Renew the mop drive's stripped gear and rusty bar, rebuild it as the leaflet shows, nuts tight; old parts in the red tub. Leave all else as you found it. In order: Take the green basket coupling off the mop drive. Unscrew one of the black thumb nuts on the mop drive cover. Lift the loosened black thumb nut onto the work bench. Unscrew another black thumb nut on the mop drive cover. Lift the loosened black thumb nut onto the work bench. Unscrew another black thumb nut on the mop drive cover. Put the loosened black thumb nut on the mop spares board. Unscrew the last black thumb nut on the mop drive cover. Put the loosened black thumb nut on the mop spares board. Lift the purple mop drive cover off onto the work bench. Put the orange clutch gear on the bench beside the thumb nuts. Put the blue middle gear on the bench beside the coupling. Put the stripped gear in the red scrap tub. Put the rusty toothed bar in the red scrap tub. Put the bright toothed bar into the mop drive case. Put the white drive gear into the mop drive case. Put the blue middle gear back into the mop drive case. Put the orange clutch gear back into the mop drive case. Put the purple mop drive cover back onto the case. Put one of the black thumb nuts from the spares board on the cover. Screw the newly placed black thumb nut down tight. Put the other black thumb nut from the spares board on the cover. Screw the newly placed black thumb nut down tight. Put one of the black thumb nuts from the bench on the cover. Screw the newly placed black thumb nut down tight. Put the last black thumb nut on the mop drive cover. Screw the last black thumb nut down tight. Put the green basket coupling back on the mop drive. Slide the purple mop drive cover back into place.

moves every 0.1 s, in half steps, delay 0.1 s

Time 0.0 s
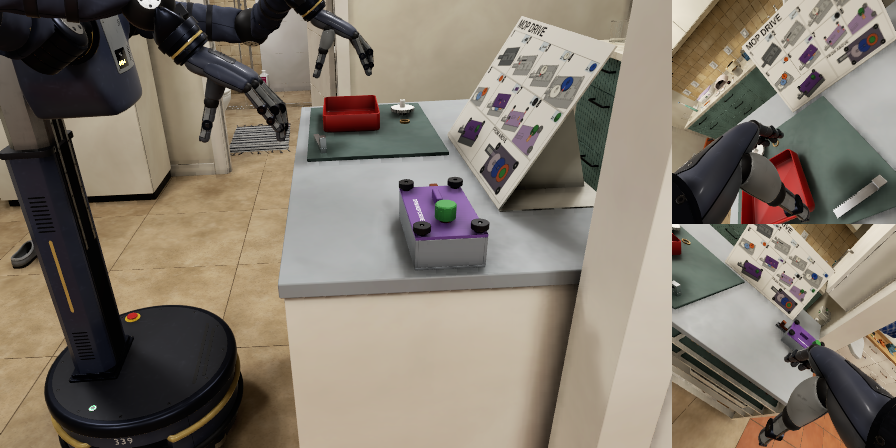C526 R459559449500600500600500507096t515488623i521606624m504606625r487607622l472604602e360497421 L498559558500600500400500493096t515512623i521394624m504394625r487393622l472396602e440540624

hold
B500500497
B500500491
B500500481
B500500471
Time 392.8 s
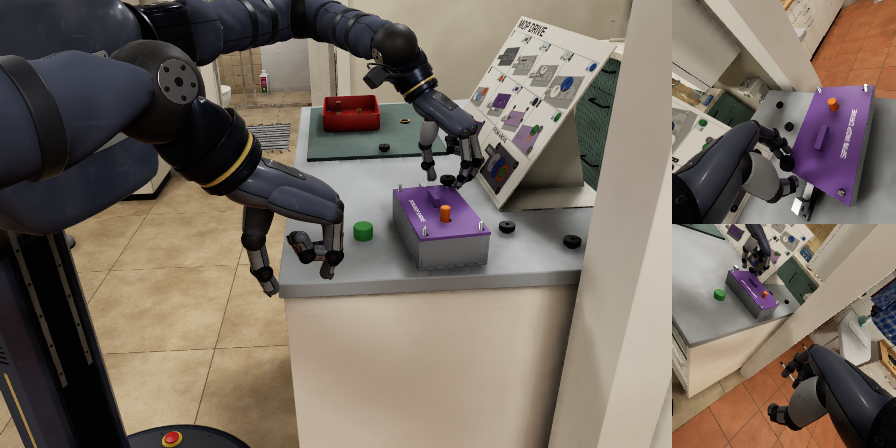C526 R486568358500600500590500543027t515517624i515575625m506543574r490541566l479539559e412518286 L539582452499600500412499547033t515477625i523429626m506430625r490460565l479461560e478525534

L502498500500404498500r500500501e548492454
L500500500500396500500
L502500498502390502500
L502502498502388502500
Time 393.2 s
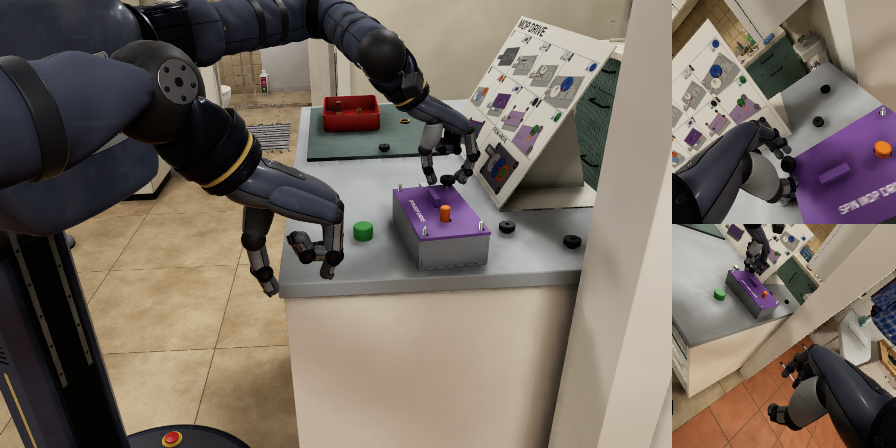C526 R486568358500600500590500543027t515517624i515575625m506543574r490541566l479539559e412518286 L539581451500600499407500464033t515477625i523429626m506430625r490460566l479461560e492524520

L500502498502390502500e559496409
L500502500502390502500e549474412
L500498500502390502500e540452408
L498498500502390504500e529440415
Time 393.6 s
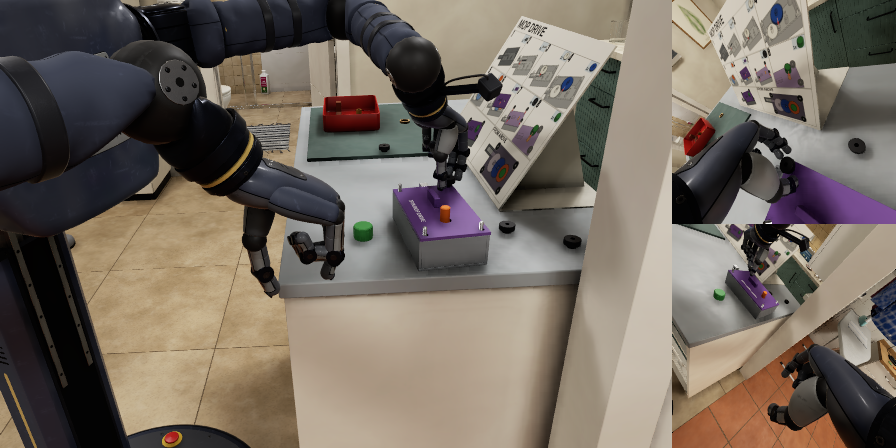C526 R486568358500600500590500543027t515517624i515575625m506543574r490541566l479539559e412518286 L540582451501600499464499407033t515477625i523429626m506430625r490460566l479461560e502519501

L500498500502402504500e518450430
L502498500500434502500e508464455
L500498500500466500500e502474476
hold
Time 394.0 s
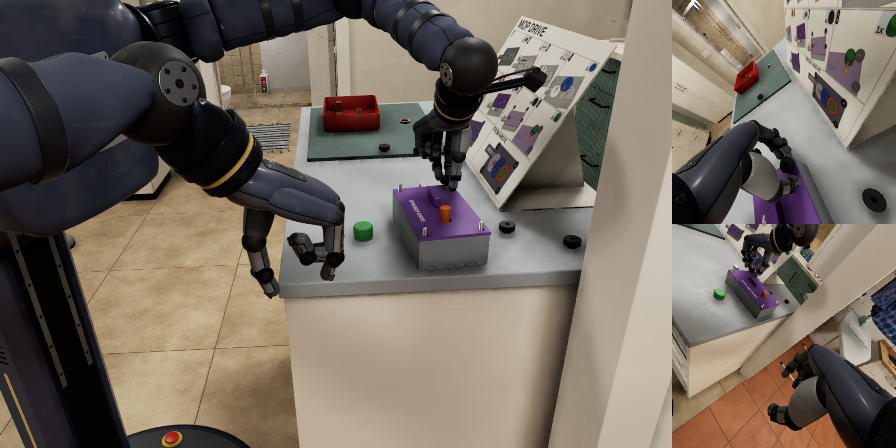C526 R486568358500600500590500543027t515517624i515575625m506543574r490541566l479539559e412518286 L540582451500600500514500401033t515477625i523429626m506430625r490460566l479461560e505512491

hold
hold
hold
L500500500500498500500
Lt500496500i500504500m500503500
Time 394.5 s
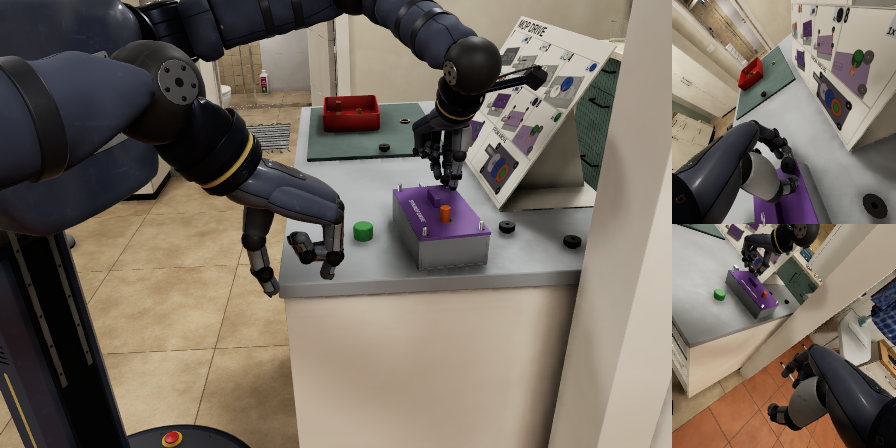C526 R486568358500600500590500543027t515517624i515575625m506543574r490541566l479539559e412518286 L540581451500600500517500401033t515477625i523429626m506430625r490460566l479461560e505510490

Lt500494500i500507500m500505500
L500500500500502500500t500494500i500507500m500505500
Lt500495500i500507500m500505500
L500500500500502500500t500495500i500507500m500505500
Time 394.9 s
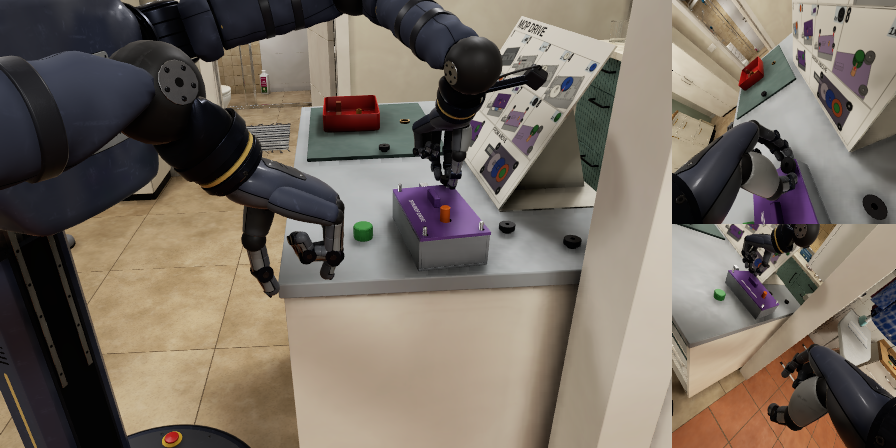C526 R486568358500600500590500543027t515517624i515575625m506543574r490541566l479539559e412518286 L540581451500600500517500401021t515471625i523436626m506435625r490460566l479461560e505510490

Lt500498500m500505500
L500500500500502500500t500500499i500502499m500503500
Lt501492497i499506497m500503498l500500499
L500500498500506500500t501483495i498509497m500506497r500500497l500500497
